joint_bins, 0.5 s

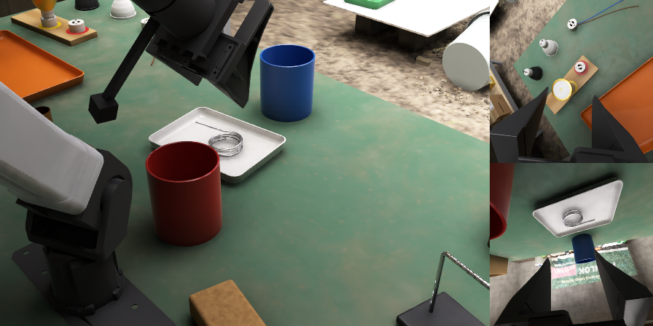R joints 25 -36 141 34 105 18, 293 -223 104, 69 4 -73, -5 100 2, 75. L joints -18 -34 139 46 78 110, 322 304 123, 52 -5 -86, -71 -58 -40, 75. Camera -106 -716 427, 55 62 -56, 74 -68 -2

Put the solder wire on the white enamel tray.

131 122 120 148 130 130 255 128 128 128 128 128 128 255
